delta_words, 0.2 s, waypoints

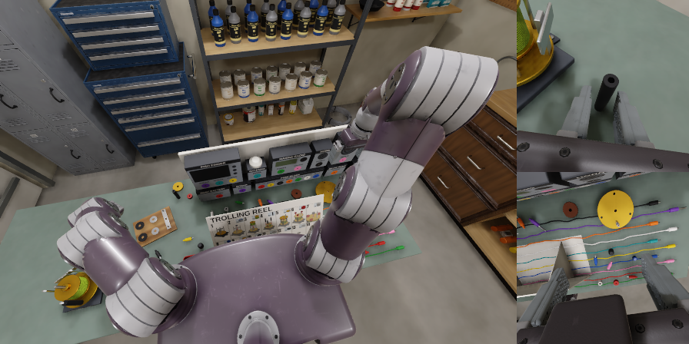R 305 542 413, 0 100 0, 98 0 22, 94. L -717 853 170, -64 57 -51, -64 -3 77, 30. Base. Camera 895, 0 84 54, 100 0 0

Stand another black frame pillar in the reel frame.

R up 1 L left 4 up 6 near 4 tipaway 9 tipright 12 B500501500
